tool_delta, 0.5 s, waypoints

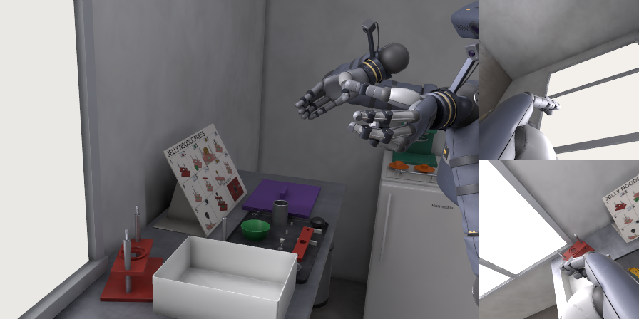R 194 207 1121, -47 38 -80, -75 30 59, 96, tips 15 -12 123, 21 106 124, 4 106 125, -13 107 122, -28 104 102. L 175 134 727, -99 -16 4, 9 -29 95, 96, tips 15 12 123, 24 -105 124, 6 -106 125, -10 -40 66, -22 -39 60. Base. Camera 711, 1 30 95, 100 -4 0

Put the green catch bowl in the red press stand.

R500500500 L500500500t500500500i500500500m500500500r500500501l501501500 B500500466
